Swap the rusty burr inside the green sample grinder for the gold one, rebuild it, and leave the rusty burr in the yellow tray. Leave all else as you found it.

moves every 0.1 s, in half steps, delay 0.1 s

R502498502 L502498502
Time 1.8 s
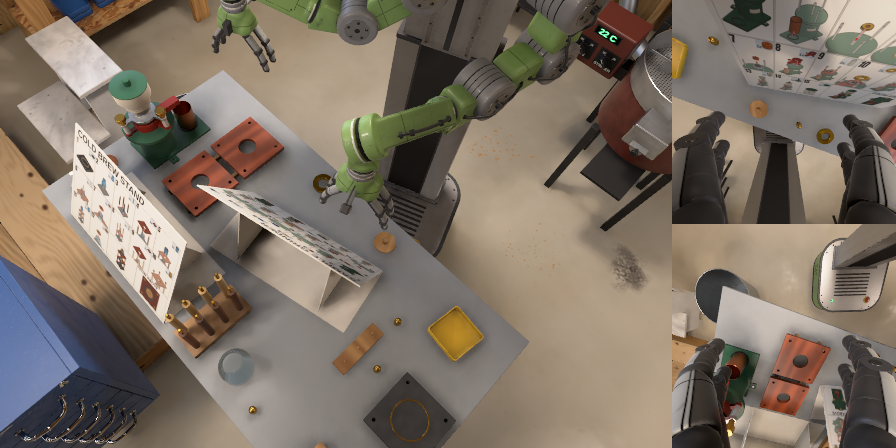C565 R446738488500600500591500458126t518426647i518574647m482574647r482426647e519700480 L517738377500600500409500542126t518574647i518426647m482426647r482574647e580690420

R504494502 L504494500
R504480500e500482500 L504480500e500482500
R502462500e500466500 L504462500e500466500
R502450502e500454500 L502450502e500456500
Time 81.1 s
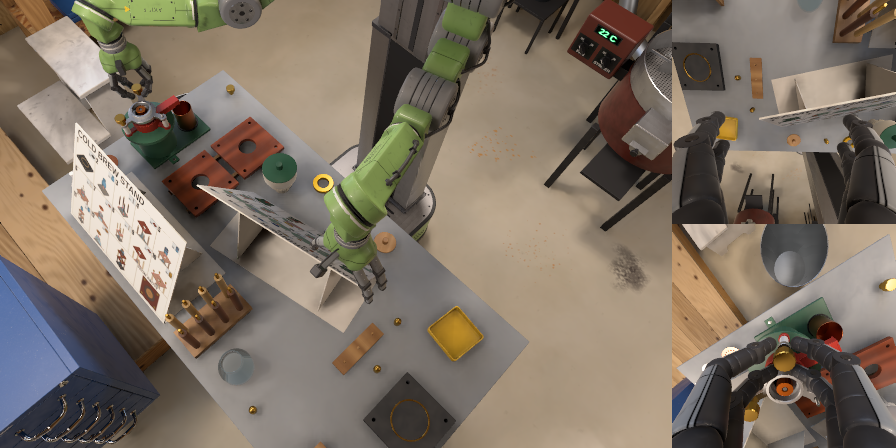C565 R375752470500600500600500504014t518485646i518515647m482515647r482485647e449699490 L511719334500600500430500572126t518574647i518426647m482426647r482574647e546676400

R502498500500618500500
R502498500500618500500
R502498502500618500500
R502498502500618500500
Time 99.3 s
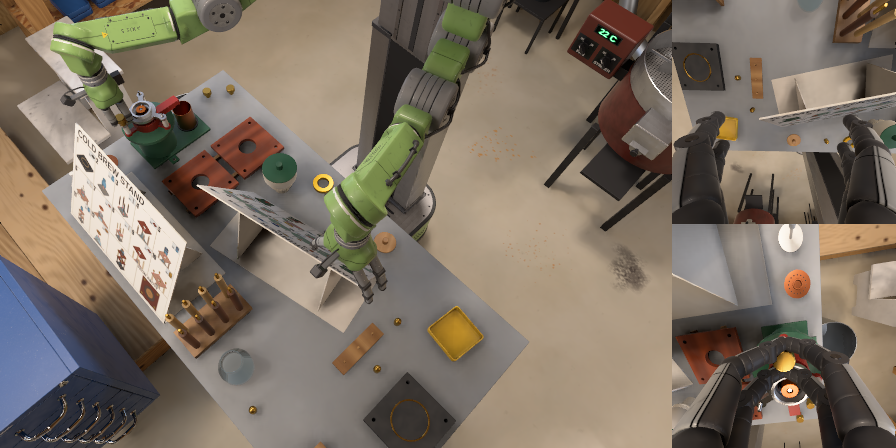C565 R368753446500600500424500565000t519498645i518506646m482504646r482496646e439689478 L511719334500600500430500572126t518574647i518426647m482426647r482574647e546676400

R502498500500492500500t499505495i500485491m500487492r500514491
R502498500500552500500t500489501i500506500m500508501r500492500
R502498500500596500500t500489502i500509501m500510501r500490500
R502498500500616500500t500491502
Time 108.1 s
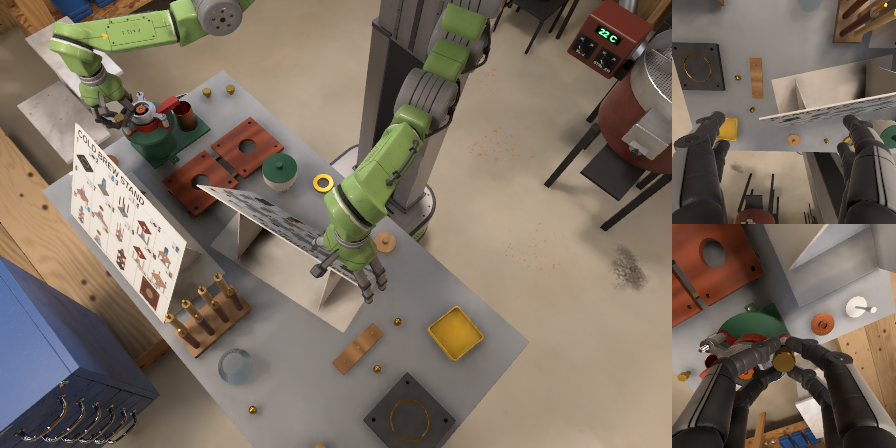C565 R368752446500600500401500486001t519491646i518508647m482509647r482491647e439692478 L511719334500600500430500572126t518574647i518426647m482426647r482574647e546676400

Rt500504500m500495500r500505500
Rt499501500i500497499m500498499r500502499
Rt499516492i500476486m500477487r500524487
R502500500500492500500t500529481i500458468m500459469r500541469
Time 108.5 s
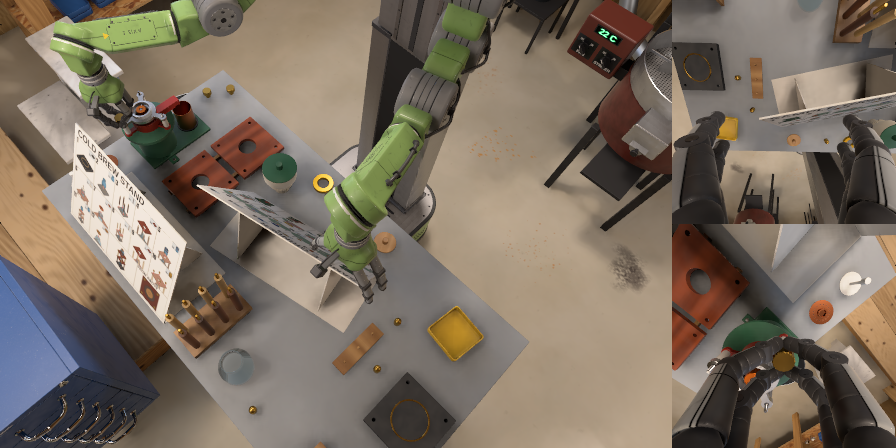C565 R368752446499600500400499497000t519493647i518506647m482507647r482493647e439692478 L511719334500600500430500572126t518574647i518426647m482426647r482574647e546676400

R502498500500452500500t500537470i500450451m500451453r500550452
R502496502500406500500t500536472i500451453m500452455r500548454
R502496502500384500500t500532476i500454459m500456461r500545460
R502496502500382500500t500534473i500451453m500453455r500548454
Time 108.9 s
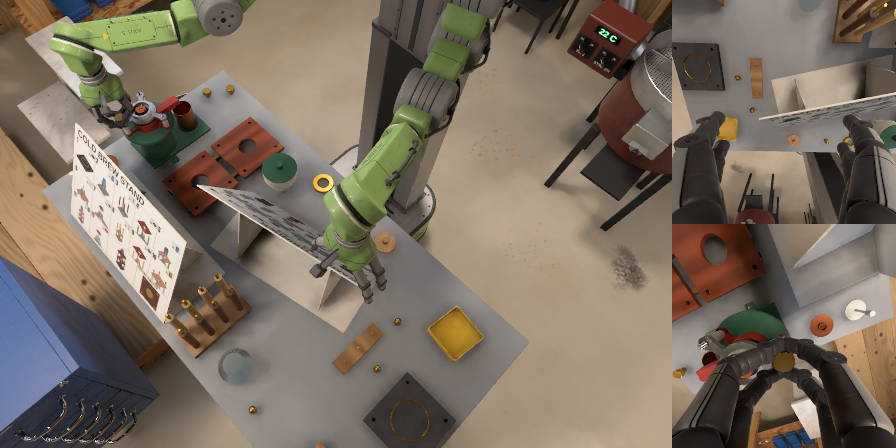C565 R368753446500600500418500443000t519496645i518504646m482504645r482495646e439692478 L511719334500600500430500572126t518574647i518426647m482426647r482574647e546676400

R504496502500380500500
R504496502500380500500
R502498502500380500500
R502496502500380500500t499534474
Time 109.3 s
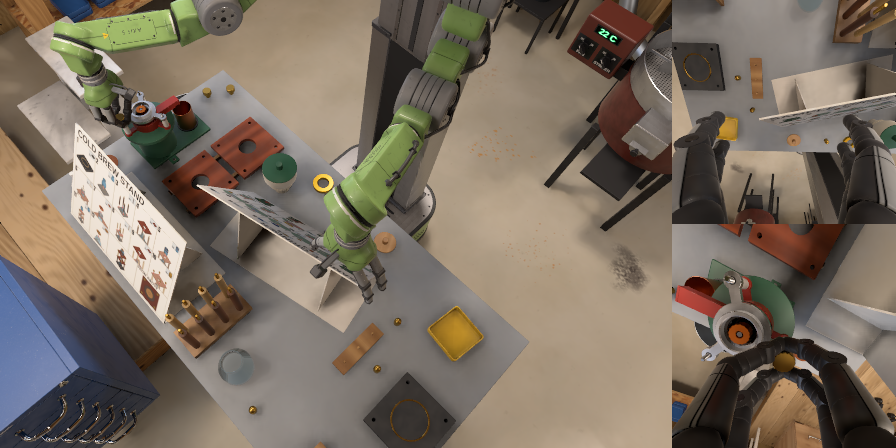C565 R368753446500600500492500400000t519496645i518504646m482504645r482495646e439692478 L511719334500600500430500572126t518574647i518426647m482426647r482574647e546676400

R502496502500380500500
R502498500500382500500
R502498502500380500500
R502496502500380500500
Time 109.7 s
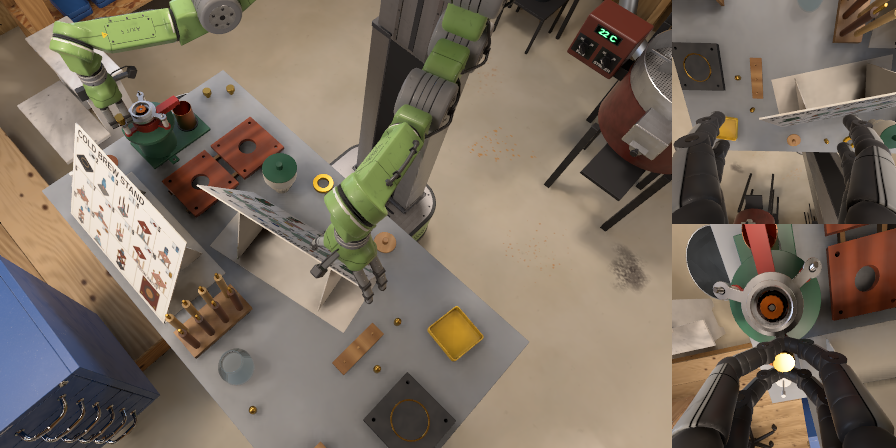C565 R368753446500600500572499431000t519496645i518504646m482504645r482495646e439690478 L511719334500600500430500572126t518574647i518426647m482426647r482574647e546676400

R502496502500380500500
R502496502500380502500
R502496502500380502500
R502496502500382500500
